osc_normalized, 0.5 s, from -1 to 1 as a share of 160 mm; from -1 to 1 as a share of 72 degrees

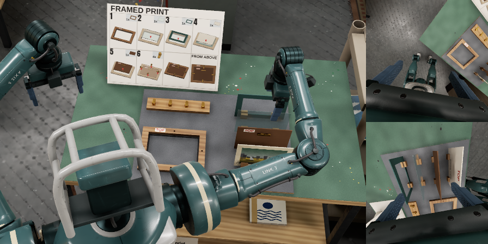R 330 -605 220, 3 8 -100, -93 37 0, 110. L 416 28 441, 0 0 -100, 0 -100 0, 110. Base. Camera -490 67 1484, 54 -24 -80, -38 -93 2

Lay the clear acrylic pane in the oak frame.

[0.173, 0.076, -0.083, -0.044, 0.026, -0.043, -1.00, 0.000, 0.000, 0.000, 0.000, 0.000, 0.000, -1.00, 0.000, 0.000, 0.000]
